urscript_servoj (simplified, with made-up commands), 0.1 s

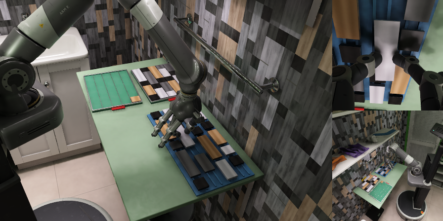R joints 7 49 -38 104 33 54 114, 508 -300 56, 3 7 -100, -94 33 0, 17, tips 0 -22 176, 30 105 171, 0 19 178, -30 105 171. Torso joints 824. Base. Camera -162 -827 818, 58 53 -62, 70 -72 3
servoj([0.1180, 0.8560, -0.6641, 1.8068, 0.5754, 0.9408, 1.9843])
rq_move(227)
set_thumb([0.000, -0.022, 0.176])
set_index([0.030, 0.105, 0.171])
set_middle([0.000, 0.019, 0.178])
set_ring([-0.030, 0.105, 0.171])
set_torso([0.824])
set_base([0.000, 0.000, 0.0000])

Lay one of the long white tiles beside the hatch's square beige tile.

servoj([0.0718, 0.8329, -0.6807, 1.8293, 0.5651, 0.9455, 2.0186])
rq_move(251)
set_thumb([0.000, -0.010, 0.171])
set_index([0.030, 0.098, 0.175])
set_middle([0.000, 0.001, 0.171])
set_ring([-0.030, 0.098, 0.175])
set_base([0.000, 0.000, -0.0006])
